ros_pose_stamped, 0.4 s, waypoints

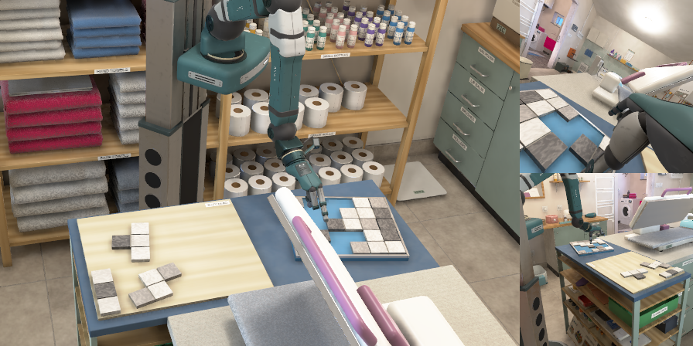R 515 -302 952, 39 -8 -92, 61 -72 33, 72, tips 15 -12 123, 15 105 124, 6 44 74. Base. Camera 908 -1768 2099, -30 77 -57, 90 42 10
pose: {position: {x: 0.5145, y: -0.3019, z: 0.9519}, orientation: {x: 0.911, y: 0.358, z: 0.171, w: 0.112}}
gripper: {position: 0.0717}
thumb: {thumb_x: 0.0146, thumb_y: -0.0120, thumb_z: 0.1227}
index: {index_x: 0.0150, index_y: 0.1055, index_z: 0.1236}
middle: {middle_x: 0.0064, middle_y: 0.0437, middle_z: 0.0738}
base: {forward: 0.0000, left: 0.0000, turn_left: 0.000}

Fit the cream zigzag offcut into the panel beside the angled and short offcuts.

pose: {position: {x: 0.4228, y: -0.4378, z: 0.9594}, orientation: {x: 0.910, y: 0.346, z: 0.042, w: 0.226}}
gripper: {position: 0.0715}
thumb: {thumb_x: 0.0146, thumb_y: -0.0122, thumb_z: 0.1227}
index: {index_x: 0.0150, index_y: 0.1053, index_z: 0.1237}
middle: {middle_x: 0.0064, middle_y: 0.0442, middle_z: 0.0730}
